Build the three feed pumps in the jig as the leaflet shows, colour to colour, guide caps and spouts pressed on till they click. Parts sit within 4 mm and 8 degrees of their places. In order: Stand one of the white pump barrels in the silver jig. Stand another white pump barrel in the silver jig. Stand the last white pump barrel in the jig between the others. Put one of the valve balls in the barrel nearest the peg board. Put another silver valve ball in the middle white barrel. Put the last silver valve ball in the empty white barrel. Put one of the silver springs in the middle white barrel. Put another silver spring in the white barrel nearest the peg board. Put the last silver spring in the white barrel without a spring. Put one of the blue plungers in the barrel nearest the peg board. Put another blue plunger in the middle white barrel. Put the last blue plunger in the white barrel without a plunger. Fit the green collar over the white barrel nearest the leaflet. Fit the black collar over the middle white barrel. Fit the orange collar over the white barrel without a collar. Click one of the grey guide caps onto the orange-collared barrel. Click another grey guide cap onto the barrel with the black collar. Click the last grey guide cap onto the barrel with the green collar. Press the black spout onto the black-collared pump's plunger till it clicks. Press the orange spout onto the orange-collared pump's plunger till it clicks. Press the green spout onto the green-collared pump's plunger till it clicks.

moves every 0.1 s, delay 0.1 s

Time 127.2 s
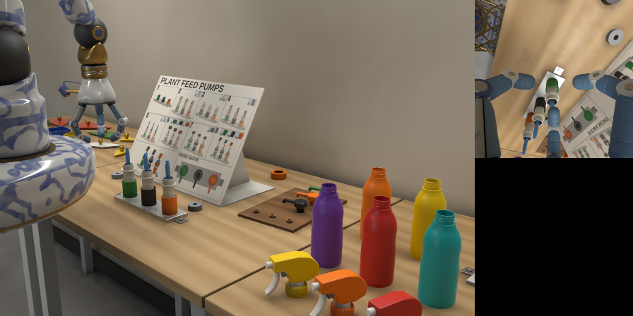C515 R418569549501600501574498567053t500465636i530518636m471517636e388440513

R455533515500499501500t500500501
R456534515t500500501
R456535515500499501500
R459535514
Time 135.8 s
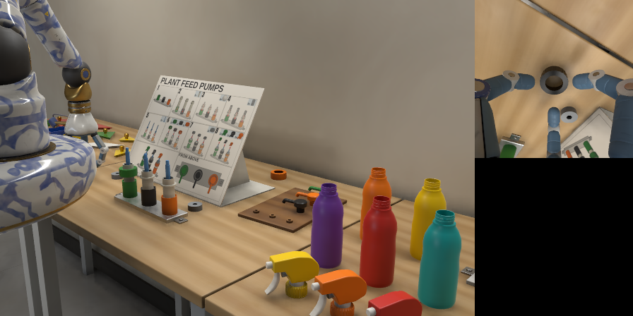C515 R396596587501600500575500567054t500465636i530517636m470517636e372469543

R500501500
R500509500
R501517500
R501520501
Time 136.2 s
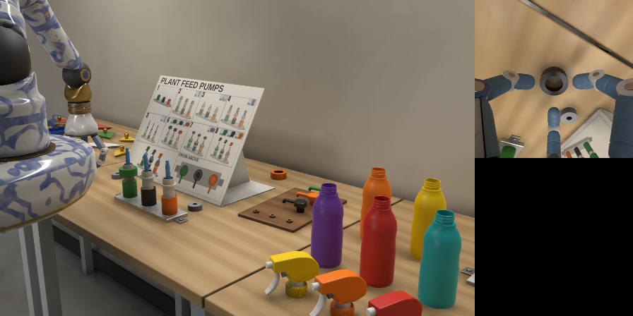C515 R396598587500600500575500567054t500465636i530517636m470517636e373470543

R501516500
R500509500
hold
hold
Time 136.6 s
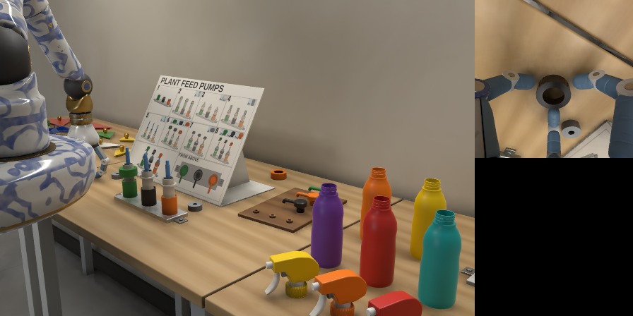C515 R396604587500600500575500567054t500465636i530517636m470517636e374475546

hold
Rt500506497i496498497m504498497
hold
Rt500504497i496498497m504498497
Ri497498499m503498499
